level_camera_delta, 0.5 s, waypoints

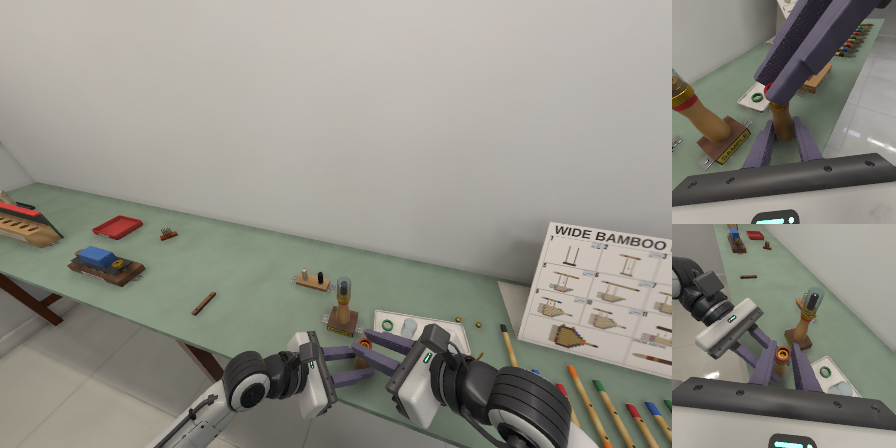R 58 457 216, -55 62 56, 71 -1 71, 28. L 59 549 216, 77 56 31, 37 0 -93, 34. Base. Camera 573, 0 60 80, 100 0 0

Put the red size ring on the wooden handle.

R499504501500500500497 L500500500500500500490 B500500500
